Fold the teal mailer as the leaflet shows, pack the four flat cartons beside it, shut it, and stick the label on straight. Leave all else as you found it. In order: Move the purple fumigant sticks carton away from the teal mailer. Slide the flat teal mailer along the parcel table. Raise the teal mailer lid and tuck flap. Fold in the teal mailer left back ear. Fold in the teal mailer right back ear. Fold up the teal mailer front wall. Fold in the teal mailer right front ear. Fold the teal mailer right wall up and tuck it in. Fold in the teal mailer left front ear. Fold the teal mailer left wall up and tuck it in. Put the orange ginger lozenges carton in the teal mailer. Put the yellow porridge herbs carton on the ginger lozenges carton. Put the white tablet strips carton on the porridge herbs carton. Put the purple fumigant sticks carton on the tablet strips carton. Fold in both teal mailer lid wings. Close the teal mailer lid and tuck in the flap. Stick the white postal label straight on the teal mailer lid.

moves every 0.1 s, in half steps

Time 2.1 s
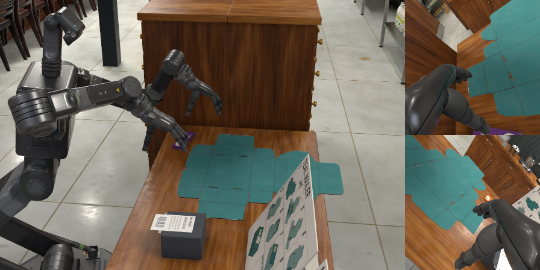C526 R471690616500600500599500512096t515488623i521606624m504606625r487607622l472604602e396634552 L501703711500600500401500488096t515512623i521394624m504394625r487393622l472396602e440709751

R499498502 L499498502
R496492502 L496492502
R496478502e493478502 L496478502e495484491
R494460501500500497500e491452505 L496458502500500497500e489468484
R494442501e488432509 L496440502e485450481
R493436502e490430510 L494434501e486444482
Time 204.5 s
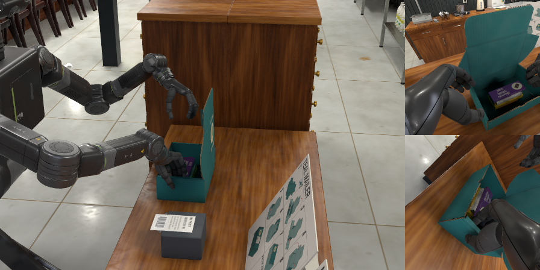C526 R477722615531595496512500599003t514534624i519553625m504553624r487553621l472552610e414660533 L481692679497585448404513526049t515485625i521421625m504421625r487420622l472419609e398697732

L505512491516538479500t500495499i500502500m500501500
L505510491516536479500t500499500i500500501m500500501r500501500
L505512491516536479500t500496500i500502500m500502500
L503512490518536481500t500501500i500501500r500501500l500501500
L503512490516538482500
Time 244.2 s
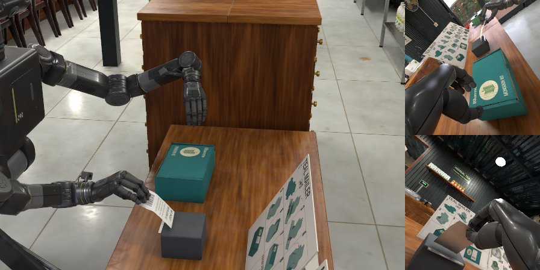C526 R462699557588547489547412494000t515542623i520553625m504553625r488552621l473550609e379660500 L490696675502596474491526596039t515480625i521426625m504426626r488425622l473423609e420684721

R494440501
hold
R497488500
hold
hold
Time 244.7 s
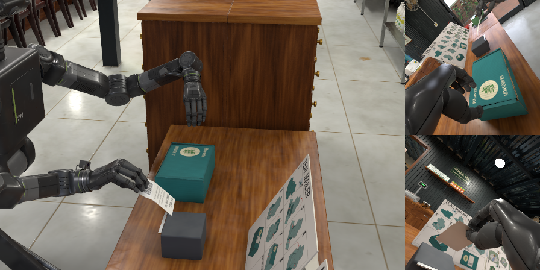C526 R461690557588547489547412494000t515542623i520553625m504553625r488552621l473550609e377657498 L490696675502596474491526596039t515480625i521426625m504426626r488425622l473423609e420684721

R508496545e546510526
R517494589500502500500e589522554
R524492622e614532578
R524494622500502503500e605532587
R522494621500502503500e596532595
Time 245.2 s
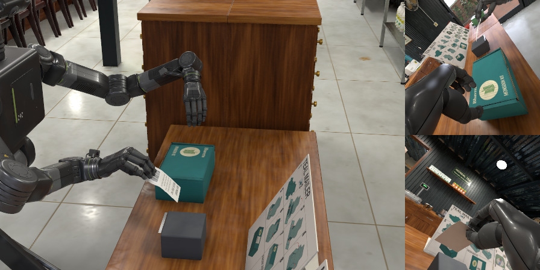C526 R465689576587548489547412494000t515542623i520553625m504553625r488552621l473550609e395662510 L490696675502596474490526596039t515480625i521426625m504426626r488425622l473423609e420684721

R521494620e588530602
R521494620499502502500e579530607
R522494621e571528611
R524492620t501509497i500491497e560524615
R524492620502502501500e552520616
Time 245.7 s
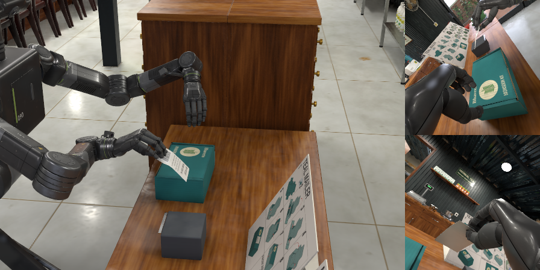C526 R471689604586549487548413493000t515542623i520553625m504553625r488552621l473550609e413669535 L490696675502596474490526596039t515480625i521426625m504426626r488425622l473423609e420684721

R522492621e536532617
R521494620e516554613
R522496618499500502500e504560612
R525496608e502538608
R534510577500500500500e503518581
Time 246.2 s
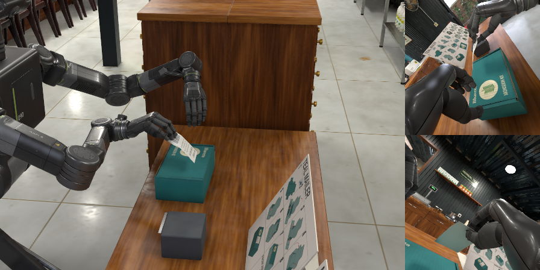C526 R477688632585550486550414492000t515542624i521552625m504553625r488552621l473550609e418678562 L490696675502596474491526596039t515480625i521426625m504426626r488425622l473423609e420684721

R541520542e501506551
R531520512
hold
hold
hold
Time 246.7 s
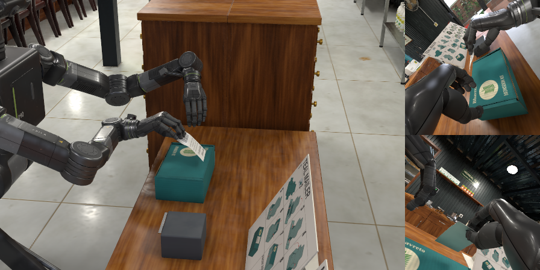C526 R483691638585550486549413492000t515542624i521552625m504553625r488552621l473550609e418679568 L490696675502596474491526596039t515480625i521426625m504426626r488425622l473423609e420684721

hold
hold
hold
R498496496
R498496496
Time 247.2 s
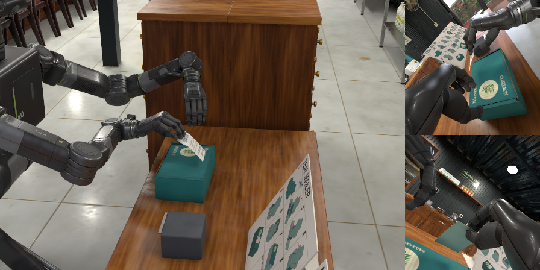C526 R483691638586550486549413492000t515542624i521552625m504553625r488552621l473550609e418679568 L490696675502596474490526596039t515480625i521426625m504426626r488425622l473423609e420684721

hold
hold
R494506498500504500500
R491514498503506500500e490524513
R488522499503508500500e483534515
R490520500503506500500e483534515
